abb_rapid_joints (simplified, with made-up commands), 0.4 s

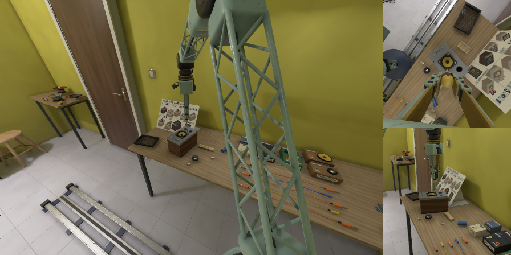R joints 8 31 88 0 61 -78, 825 -120 312, 0 -1 -100, 94 -34 0, 30. Torso joints 31. Base. Head -24 32. Camera 62 174 722, 77 -34 -54, -40 -92 0
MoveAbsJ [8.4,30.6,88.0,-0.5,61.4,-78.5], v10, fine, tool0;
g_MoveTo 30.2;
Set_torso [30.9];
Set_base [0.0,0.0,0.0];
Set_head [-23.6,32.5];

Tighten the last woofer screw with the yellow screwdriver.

MoveAbsJ [8.7,30.9,87.7,-0.1,61.3,-40.9], v10, fine, tool0;
g_MoveTo 22.1;
Set_base [-0.1,0.0,0.0];
